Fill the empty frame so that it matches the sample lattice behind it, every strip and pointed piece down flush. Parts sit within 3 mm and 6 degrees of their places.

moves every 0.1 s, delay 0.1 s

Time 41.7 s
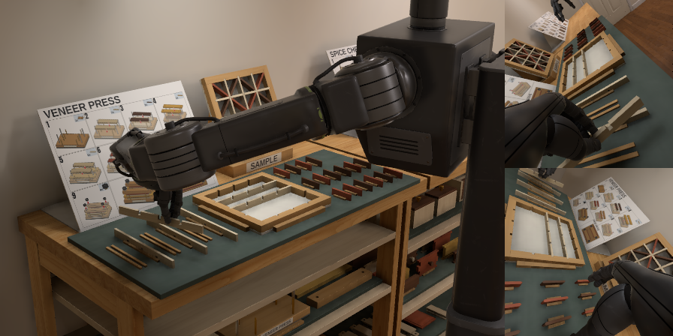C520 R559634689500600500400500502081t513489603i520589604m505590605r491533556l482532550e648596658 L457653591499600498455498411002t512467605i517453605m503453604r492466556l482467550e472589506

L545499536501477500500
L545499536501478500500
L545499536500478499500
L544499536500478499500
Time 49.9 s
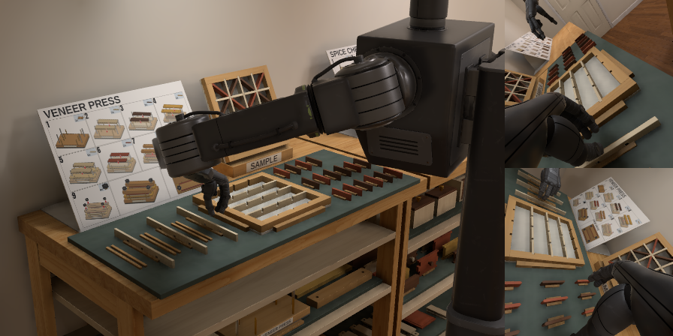C520 R559634689500600500400500502081t513489603i520589604m505590605r491533556l482532550e648596658 L478660613500600500434500425012t513473605i520449605m505448606r492466556l482467550e473593528

hold
hold
hold
L501507499501500500500
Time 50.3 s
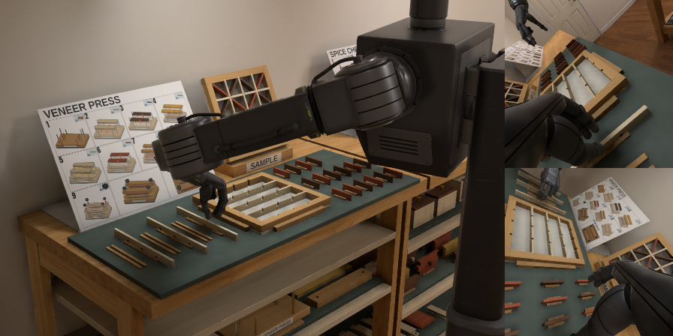C520 R559634689500600500400500502081t513489603i520589604m505590605r491533556l482532550e648596658 L477661612499600500428499431012t513473605i520449605m505448606r492466556l482467550e474594529

L501514499e503506505
L501517498
L500514498
L500509499500500500500
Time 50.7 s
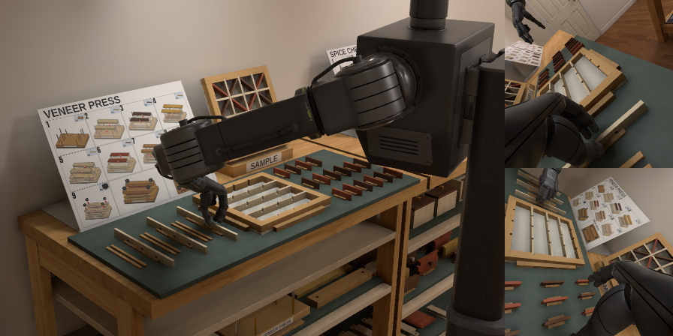C520 R559634689500600500400500502081t513489603i520589604m505590605r491533556l482532550e648596658 L477665612500600500428500431012t513473605i520449605m505448606r492466556l482467550e474595530

hold
hold
hold
L501499498t500495500i499502500m499502500
Lm499504499
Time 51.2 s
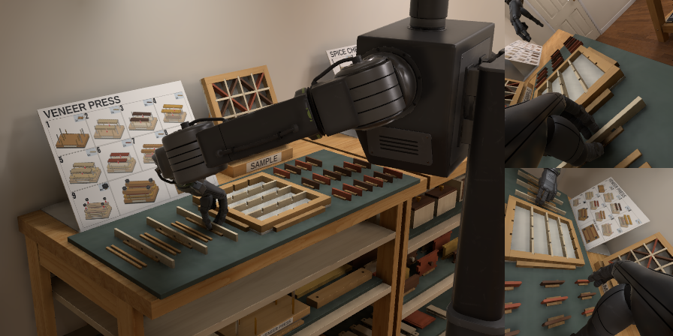C520 R559634689500600500400500502081t513489603i520589604m505590605r491533556l482532550e648596658 L477667612500600500428500431012t513473605i520449605m505448606r492466556l482467550e475597531

Lt500495500
Lt500495499i499503499m499504498
Li499503499m499504498
Lt500495498
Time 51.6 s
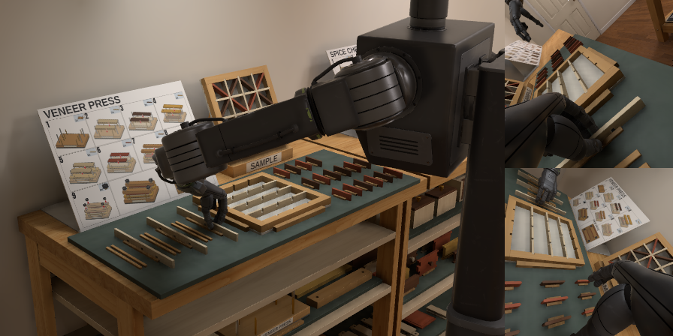C520 R559634689500600500400500502081t513489603i520589604m505590605r491533556l482532550e648596658 L477667612500600500428500431005t513468605i519451605m504451605r492466556l482467550e475597531

Lt500494498i499502500m500504498
Lt500492498m500504498
Lt501492498
Li499503499
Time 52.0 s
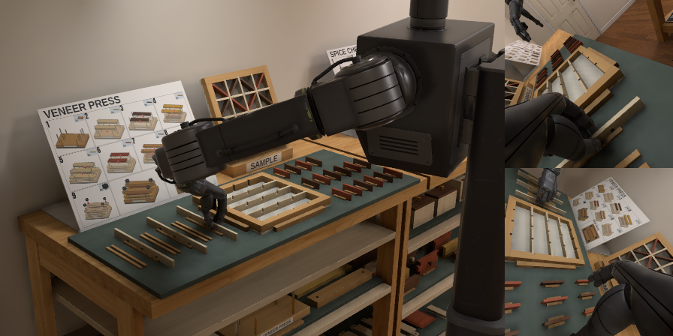C520 R559634689500600500400500502081t513489603i520589604m505590605r491533556l482532550e648596658 L477667612500600500428500431003t512468604i518452605m503453604r492466556l482467550e475597531

Lt501492497i500505498m501504498
hold
hold
L500495499t500497499m500503499
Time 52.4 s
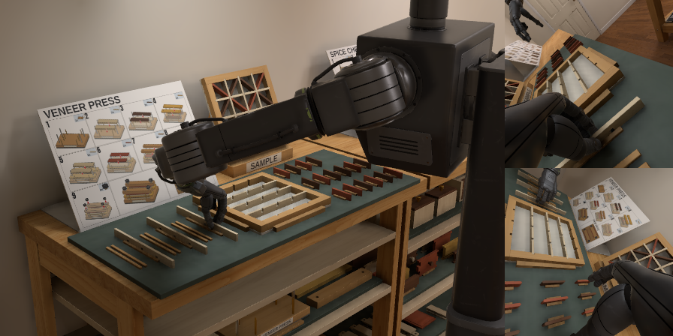C520 R559634689500600500400500502081t513489603i520589604m505590605r491533556l482532550e648596658 L477667612500600500428500431002t512467605i518453605m503453604r492466556l482467550e475597531

L500489499t500495498
L501483500t500493498
L505479502t500492498m500503499
L511477509
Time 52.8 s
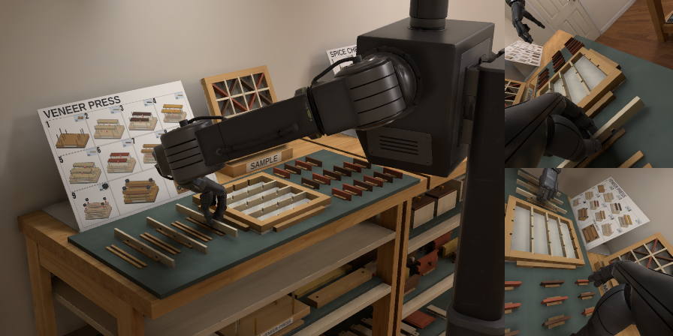C520 R559634689500600500400500502081t513489603i520589604m505590605r491533556l482532550e648596658 L477664612500600500428500431003t512468605i518453605m503453604r492466556l482467550e474595530

L519477516t500491497
L529478526500501500500e501488522
L536480533499501500500e504487530
L540486536
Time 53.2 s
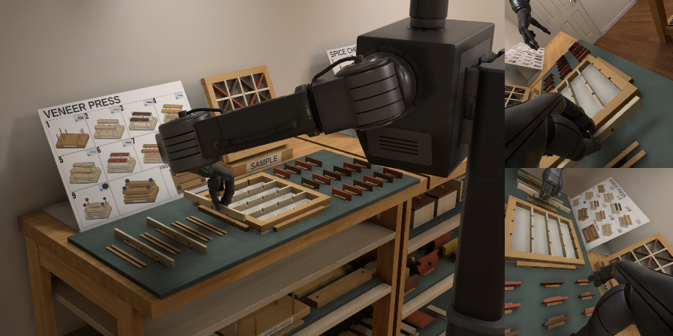C520 R559634689500600500400500502081t513489603i520589604m505590605r491533556l482532550e648596658 L483656617499600500428500431002t512468605i518453605m503453604r492466556l482467550e474592533

L542493537499501500500
L542497538
L542498538500501501500
L542499538500501501500e523500542
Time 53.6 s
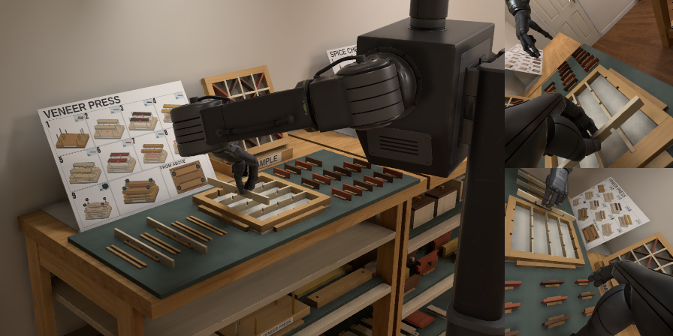C520 R559634690500600500400500502081t513489603i520589604m505590605r491533556l482532550e648596658 L496653631499600498427498432002t512468605i518453605m503453604r492466556l482467550e477590546

L542499537500502501500
L540501535e529506538
L536504531e530510534
L528506524500501501500e529514526
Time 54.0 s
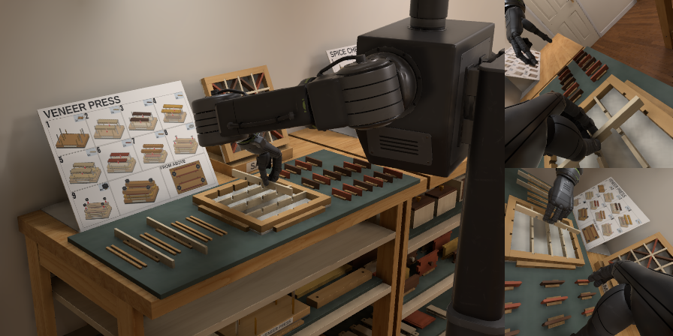C520 R559634690500600500400500502081t513489603i520589604m505590605r491533556l482532550e648596658 L511653644499600497426497433002t512468605i518453605m503453604r492466556l482467550e486590560

L520507517e525515519
L512508509
L506508503
hold
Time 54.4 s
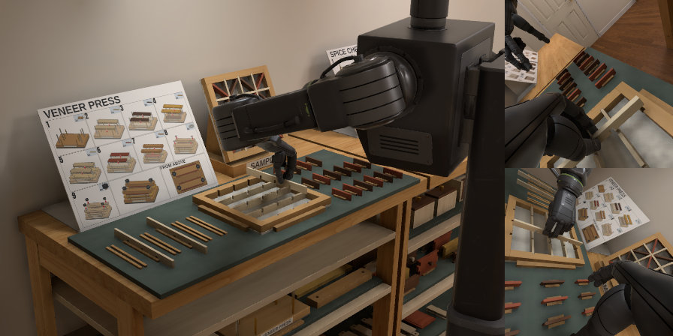C520 R559634690500600500400500502081t513489603i520589604m505590605r491533556l482532550e648596658 L519656652498600497425496434002t512468605i518453605m503453604r492466556l482467550e494595567

L500502499
hold
hold
hold
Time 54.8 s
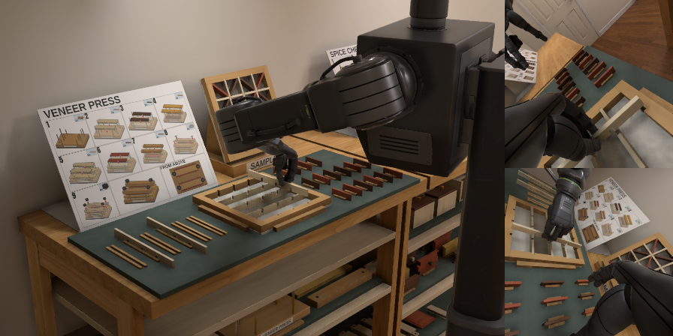C520 R559634689500600500400500502081t513489603i520589604m505590605r491533556l482532550e648596658 L519658652498600497425496434002t512468605i518453605m503453604r492466556l482467550e495596568

L501502498503498500500
L501504498506496500500
L500505497
L500504497
L501504498
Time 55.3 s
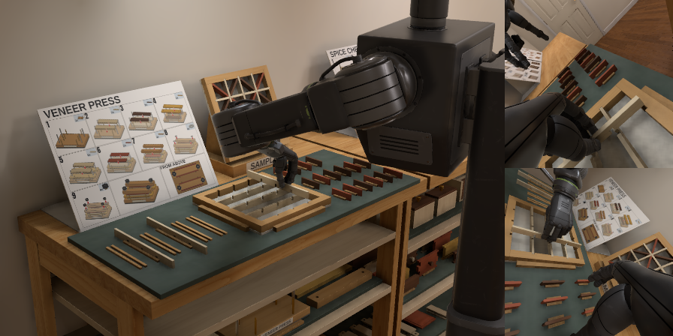C520 R559634689500600500400500502081t513489603i520589604m505590605r491533556l482532550e648596658 L519659652498600502427499432002t512468605i518453605m503453604r492466556l482467550e494597565

L501505499
L500504499
L500503498
L500502498
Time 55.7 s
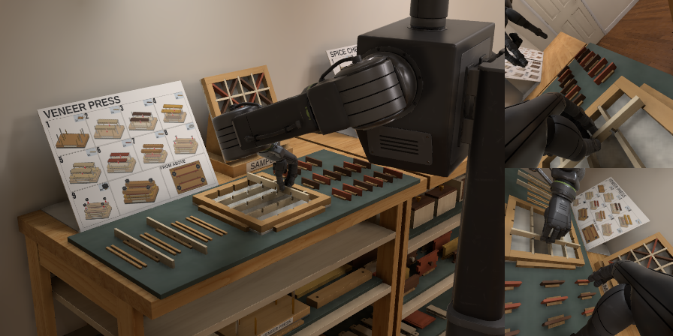C520 R559634690500600500400500502081t513489603i520589604m505590605r491533556l482532550e648596658 L519661652498600502427500431002t512468605i518453605m503453604r492466556l482467550e494599565

L500502498
hold
L502501499
hold
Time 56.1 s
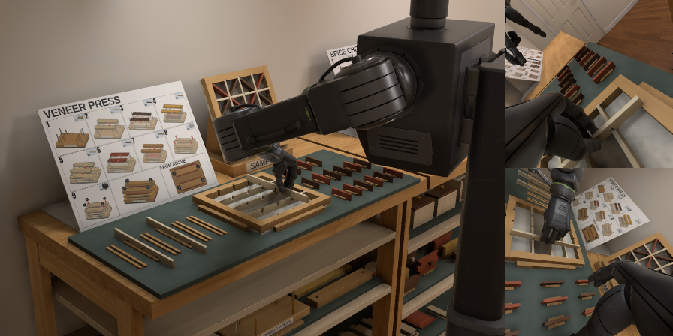C520 R559634689500600500400500502081t513489603i520589604m505590605r491533556l482532550e648596658 L519662652498600502427500431002t512468605i518453605m503453604r492466556l482467550e495599565

L501501498
L500500498
hold
hold
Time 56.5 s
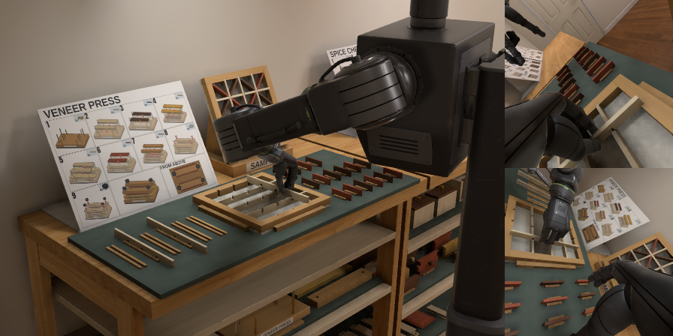C520 R559634690500600500400500502081t513489603i520589604m505590605r491533556l482532550e648596658 L519662652498600502427500431002t512468604i518453605m503453604r492466556l482467550e495599565

L500502499
L500505499
L500507499
L501507498
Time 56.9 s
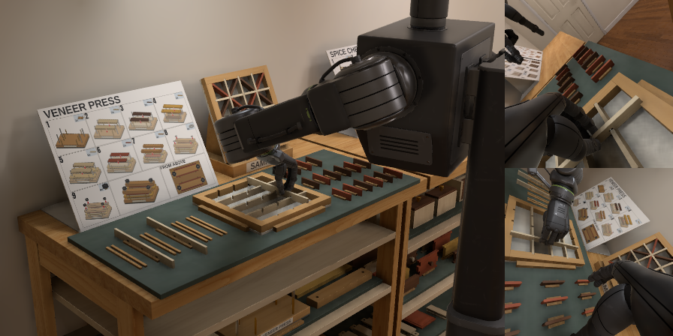C520 R559634689500600500400500502081t513489603i520589604m505590605r491533556l482532550e648596658 L519663652498600502427500431002t512468604i518453605m503453604r492466556l482467550e495600565

L500506498
L500505498501500500500
hold
hold
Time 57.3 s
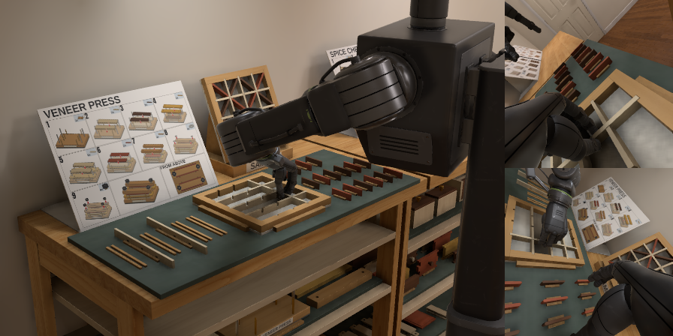C520 R559634690500600500400500502081t513489603i520589604m505590605r491533556l482532550e648596658 L519666652498600503427500431002t512468604i518453605m503453604r492466556l482467550e496601565

hold
Lt500499499i500502499m500502499
Lt500501500i500501500m500501500
L500500498i500499500m500499500
Lt500501500i500498500m500498500
L499495497t500502500i500497500m500497500
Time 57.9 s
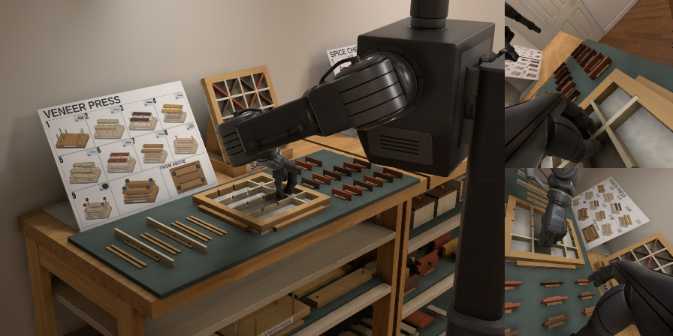C520 R559634690500600500400500502081t513489603i520589604m505590605r491533556l482532550e648596658 L519666652498600503427500431005t512469605i518452605m503452605r492466556l482467550e496602565

L500490498i500497500m500497500
L499484497
L497481495t500502500
L488478487i501500500m501500500
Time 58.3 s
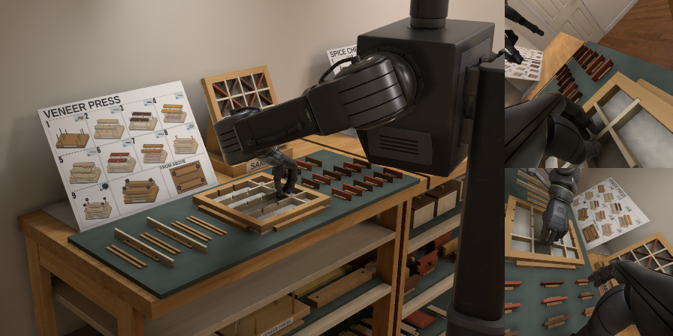C520 R559634689500600500400500502081t513489603i520589604m505590605r491533556l482532550e648596658 L519663651498600503427500431010t512471605i518449605m503449605r492466556l482467550e495600565

L478477477499500499500t501502500
L466483466m502500501e471490470
L457491457i501499501e470493461
L452497453e472496456
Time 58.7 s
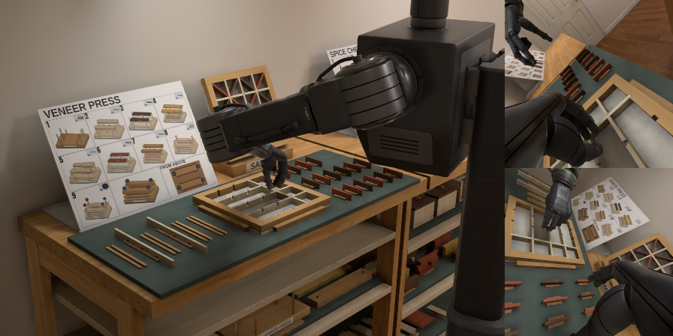C520 R559634690500600500400500502081t513489603i520589604m505590605r491533556l482532550e648596658 L510656644498600503427500431012t512473605i519449605m504449605r492466556l482467550e487597558

L450499451e476498455
L450500451499500499500e480498456
L450500450m500499500
L450501450
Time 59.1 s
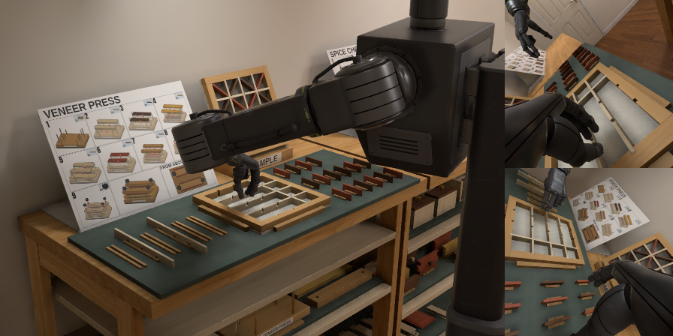C520 R559634689500600500400500502081t513489603i520589604m505590605r491533556l482532550e648596658 L493656627499600502428501431012t513473605i520448606m505449606r492466556l482467550e478596542

L450502450499500499500
L450505450
L451508451498500499500e495498470
L455510456
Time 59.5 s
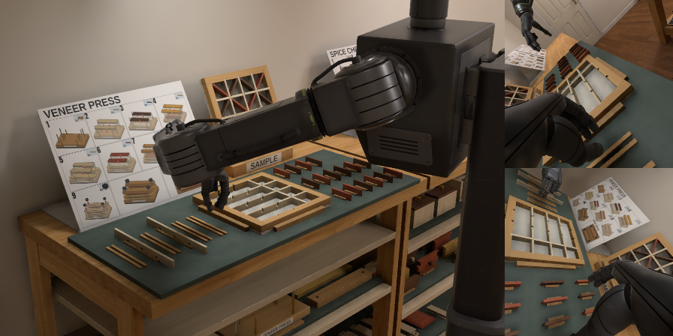C520 R559634689500600500400500502081t513489603i520589604m505590605r491533556l482532550e648596658 L476657611500600502428501431013t513473605i520448606m505448606r492466556l482467550e474596527

L461510462
L471508471
L481507479
L490504489
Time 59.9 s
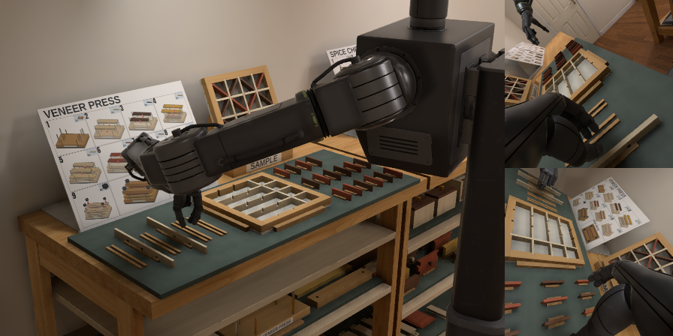C520 R559634689500600500400500502081t513489603i520589604m505590605r491533556l482532550e648596658 L463660598500600501428501431013t513473605i520448606m505448606r492466556l482467550e473596520

hold
hold
hold
L500507498499499500500
L500514498
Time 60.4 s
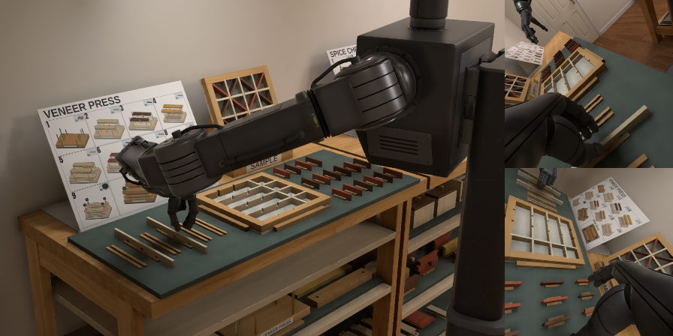C520 R559634689500600500400500502081t513489603i520589604m505590605r491533556l482532550e648596658 L461661597500600500427500431013t513473605i520448606m505448606r492466556l482467550e474596519

L501516498
L501514499
L501508499
hold
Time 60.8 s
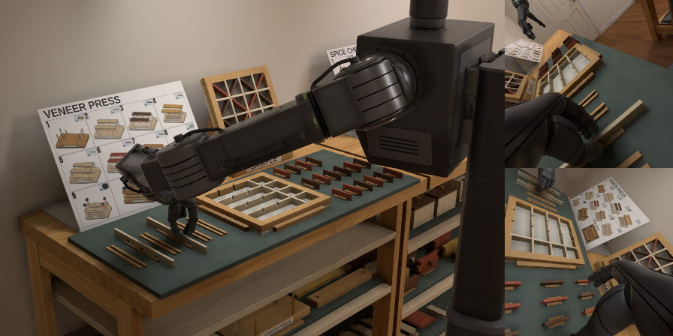C520 R559634689500600500400500502081t513489603i520589604m505590605r491533556l482532550e648596658 L461666597500600499428500430013t513473605i520448606m505448606r492466556l482467550e475599521

hold
hold
Lt500496500i499502500m499502500
Li499503499m499504499
Lt500496500i499503499
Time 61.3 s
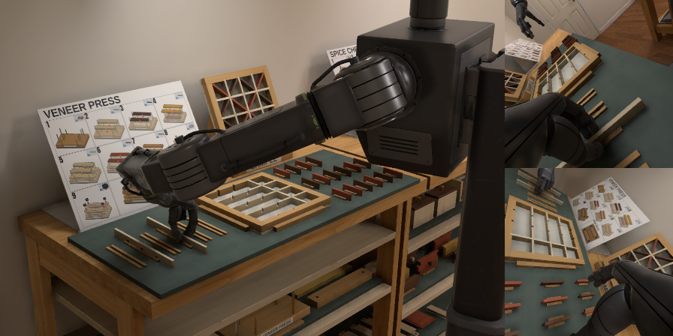C520 R559634689500600500400500502081t513489603i520589604m505590605r491533556l482532550e648596658 L461667597500600499428500431010t513472605i519449606m505449606r492466556l482467550e475599521

Lt501495499i499504499m499504498
Lm499504499
Lt500496500m499504499
Lt500494499i499503499
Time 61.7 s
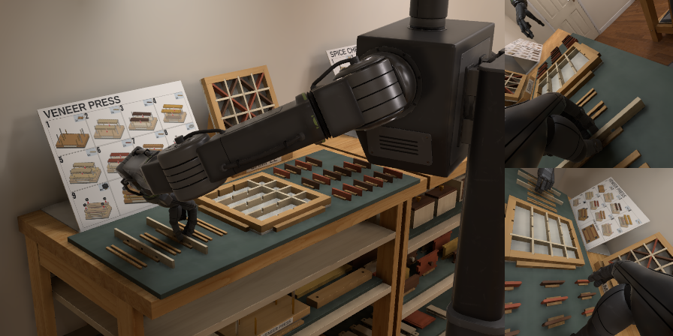C520 R559634689500600500400500502081t513489603i520589604m505590605r491533556l482532550e648596658 L461667597500600499428500431004t513469604i518452605m503452604r492466556l482467550e475599521

Li499504499m500504498
Lt500491498
Lm501504498
Li500505499m501504498
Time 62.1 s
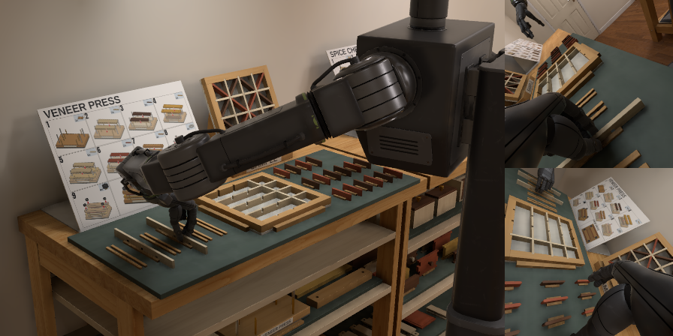C520 R559634689500600500400500502081t513489603i520589604m505590605r491533556l482532550e648596658 L461667597500600499428500431002t512468605i517453605m503453604r492466556l482467550e475599521

Lt500494498
hold
hold
L500495499
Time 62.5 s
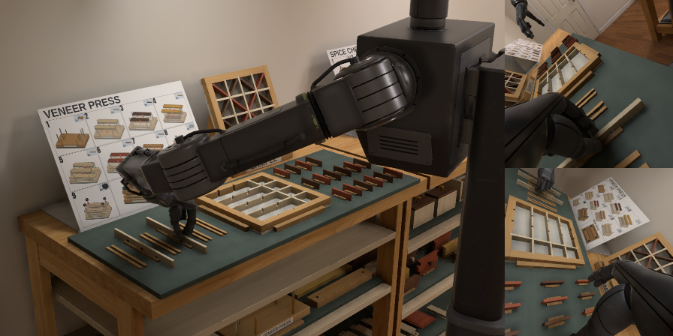C520 R559634689500600500400500502081t513489603i520589604m505590605r491533556l482532550e648596658 L461667597500600499428500431002t512468605i518454605m504453604r492466556l482467550e475599521

L501490499
L502483500
L505479503
L513477511e495488502
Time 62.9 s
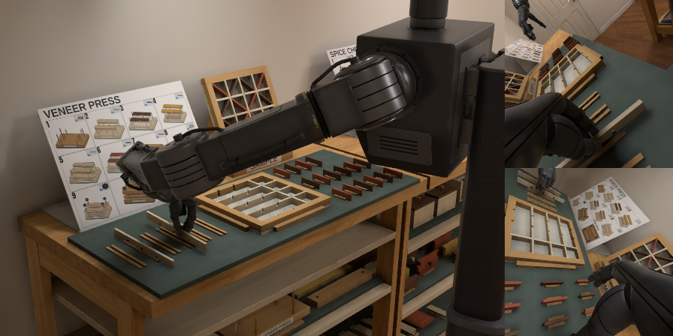C520 R559634689500600500400500502081t513489603i520589604m505590605r491533556l482532550e648596658 L461663597500600499428500430002t512469605i518454605m504454604r492466556l482467550e474598520

L522477519
L533478530
L541481538500501500500
L546487543
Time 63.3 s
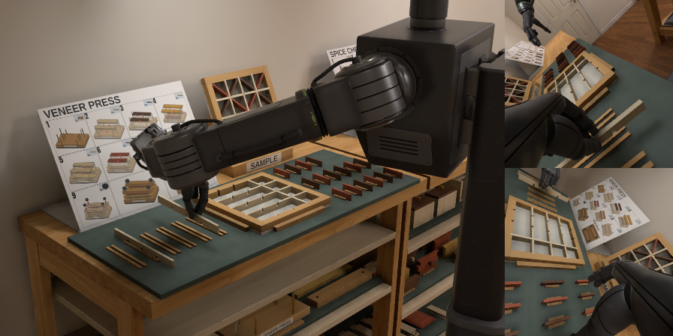C520 R559634689500600500400500502081t513489603i520589604m505590605r491533556l482532550e648596658 L469656605500600499428499431002t512469605i518454605m504454604r492466556l482467550e473594522

L548493544500501501500e506499536
L549497544e508499540
L548499544500501500500e511498543
L548499544e515501544
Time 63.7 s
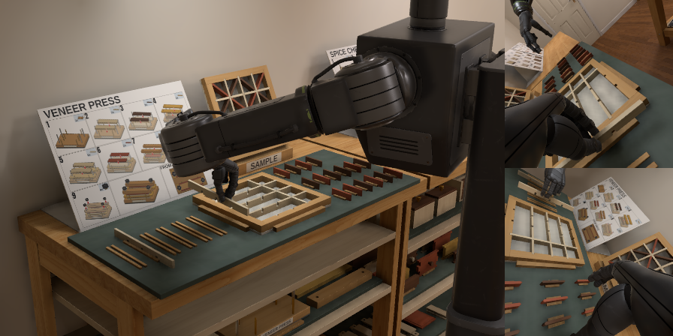C520 R559634690500600500400500502081t513489603i520589604m505590605r491533556l482532550e648596658 L486653620499600498427498431002t512469605i518454605m504454604r492466556l482467550e475594533

L548500543500501500500
L545501541
L541504537
L533505529500500501500
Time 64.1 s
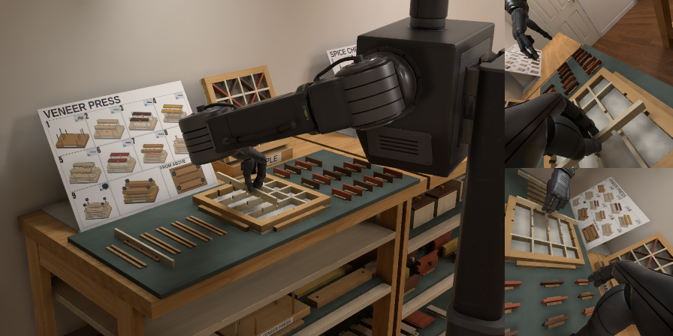C520 R559634690500600500400500502081t513489603i520589604m505590605r491533556l482532550e648596658 L502654636499600497426498432002t512469605i518454605m504454604r492466556l482467550e480594548

L524507520
L514508511
L506508504
hold
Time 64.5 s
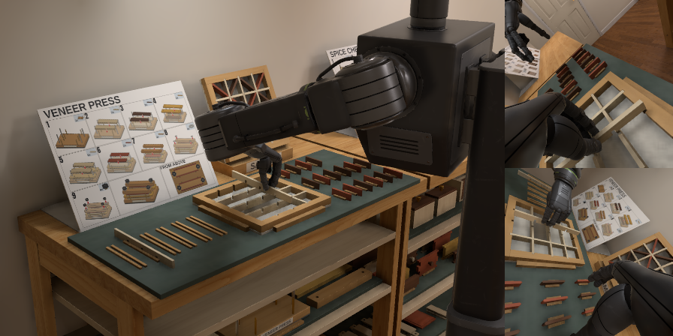C520 R559634690500600500400500502081t513489603i520589604m505590605r491533556l482532550e648596658 L509657643499600497426497432002t512469605i518454605m504454604r492466556l482467550e487596558

hold
hold
hold
L501501499498499500500
L501503500496497500500
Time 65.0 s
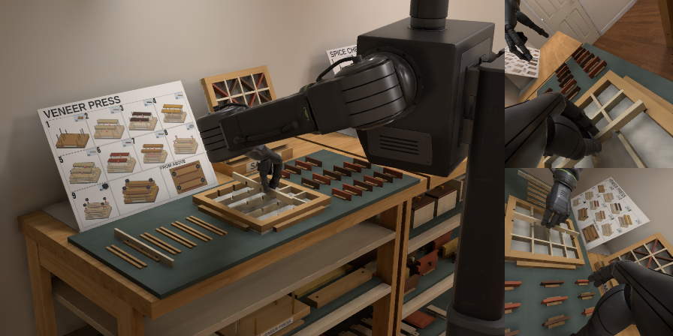C520 R559634689500600500400500502081t513489603i520589604m505590605r491533556l482532550e648596658 L509658643499600497427497432002t512469605i518454605m504454604r492466556l482467550e487597558

L501504500496497500500
L501504499
L501504498
L501504498
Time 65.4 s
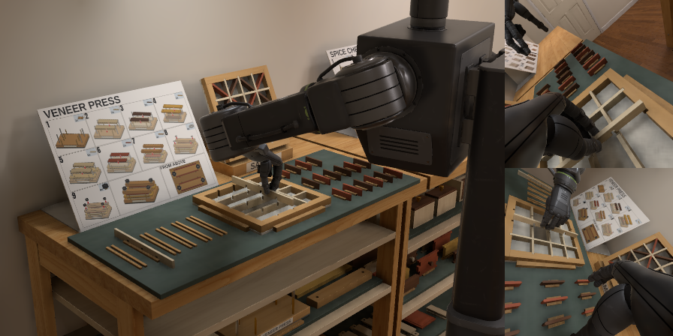C520 R559634690500600500400500502081t513489603i520589604m505590605r491533556l482532550e648596658 L510659643499600493428494430002t512469605i518454605m504454604r492466556l482467550e489597560

L500504498
L500504499
L500503499
hold
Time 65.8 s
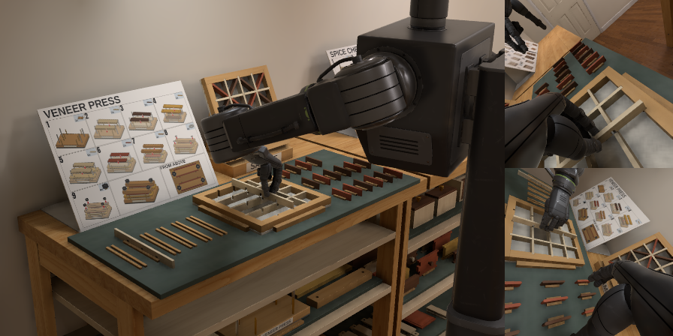C520 R559634689500600500400500502081t513489603i520589604m505590605r491533556l482532550e648596658 L510661643499600493429494430002t512469605i518454605m504454604r492466556l482467550e489598560

L501501498
hold
L501501498
hold
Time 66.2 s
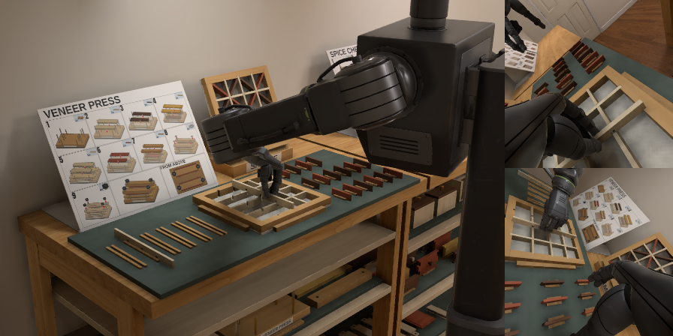C520 R559634689500600500400500502081t513489603i520589604m505590605r491533556l482532550e648596658 L510661643499600493429494430002t512469605i518454605m504454604r492466556l482467550e490598560

L500500499
L500500499
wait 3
L500501498
L501504498
